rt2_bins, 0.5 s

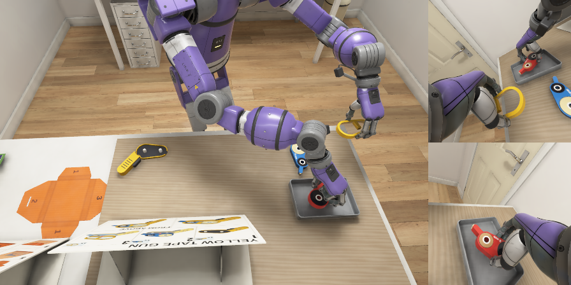R 660 -2 868, 0 0 -100, 98 18 0, 45, tips 15 16 124, 24 75 125, 6 78 125, -10 43 56. L 560 203 947, 0 0 -100, -96 27 0, 52, tips 15 -11 124, 24 -80 125, 7 -78 126, -11 -43 56. Base. Camera 770 -463 1591, -50 31 -81, 53 85 0

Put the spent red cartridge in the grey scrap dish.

0 126 127 113 128 128 128 175 128 128 128 128 128 128 128 128 128 128 128 128 128 128 128 128 128 128 155 128 128 128 128 128 128 128 128 128 128 128 128 128 128 128
